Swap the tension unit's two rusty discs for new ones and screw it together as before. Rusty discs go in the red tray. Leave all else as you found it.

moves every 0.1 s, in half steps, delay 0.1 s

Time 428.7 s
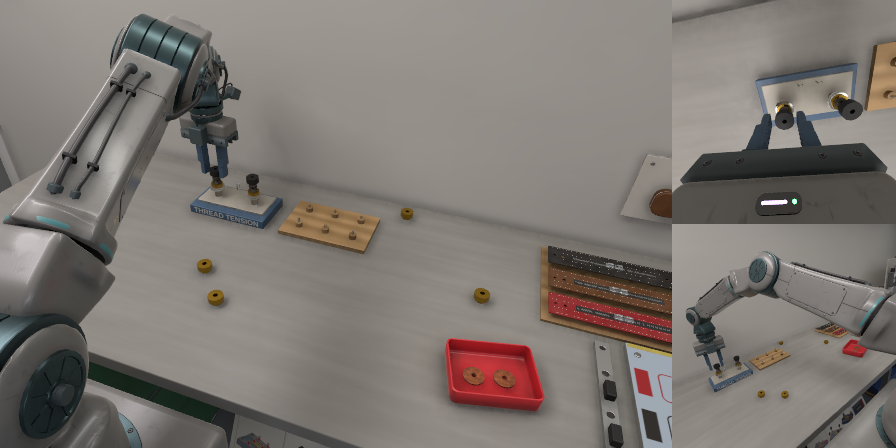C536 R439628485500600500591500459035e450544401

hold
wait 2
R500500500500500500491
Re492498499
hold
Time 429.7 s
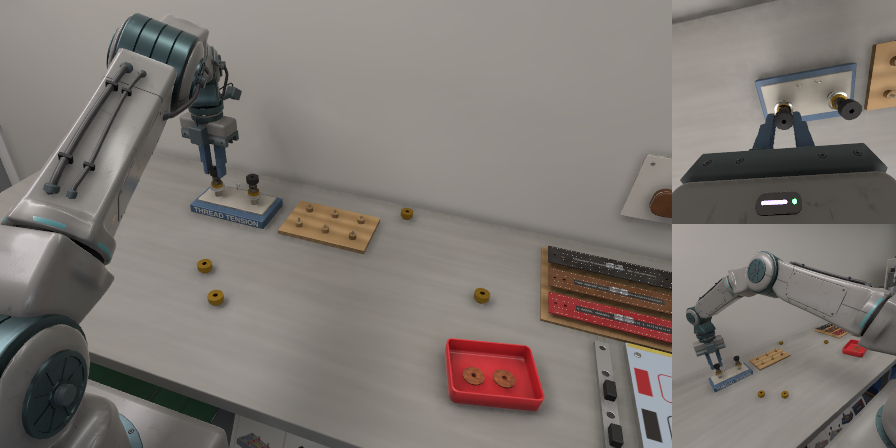C536 R440628485500600500591500458024e449543401

R500500500500582500500
R500500500500564500500
R500500500500544500500
R500500500500530498500
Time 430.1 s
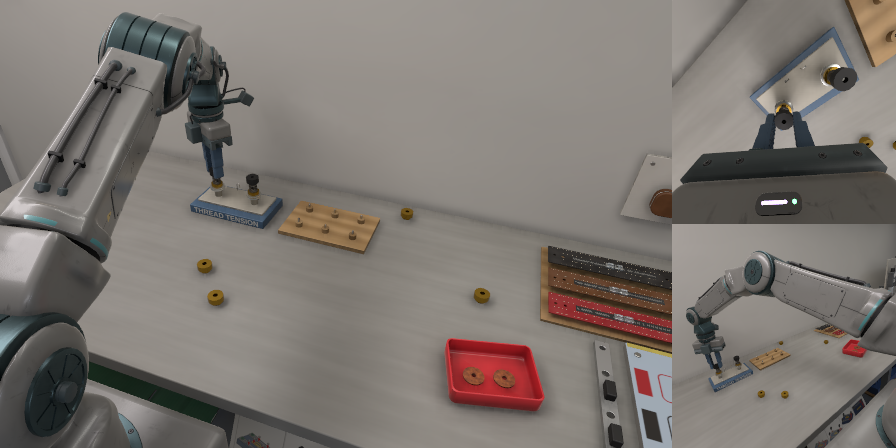C536 R439628485500600500560500420024e447543402

R500500500500524498500
R500500500500524498500
R500498500500524500500
R500498500500522500500
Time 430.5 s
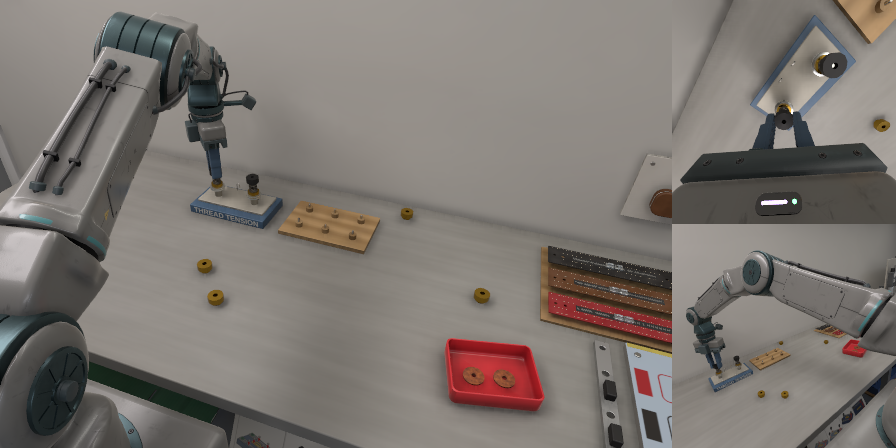C536 R439628485500600500538500407024e446542402

R500500500500522498500
R500500500500524498500
R500500500500524500500
R502500500500522500500
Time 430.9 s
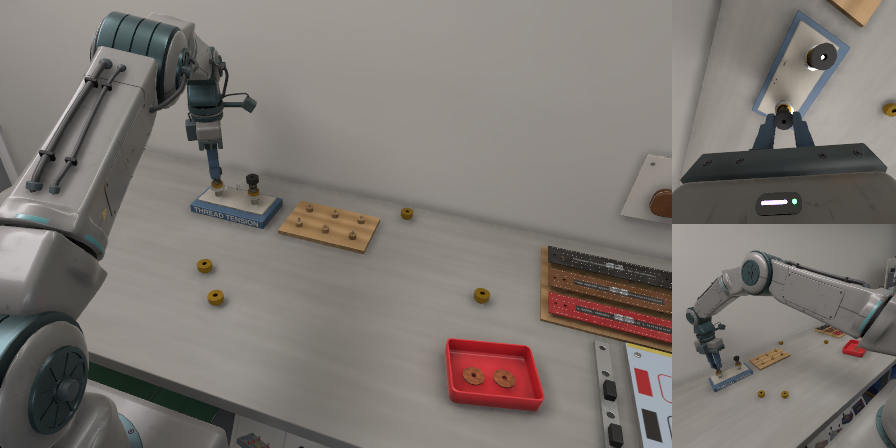C536 R439628485500600500521500402024e445542402

R502500498500516500500
R502498498500512500500
R500498498500510500500
R500498498500508500500
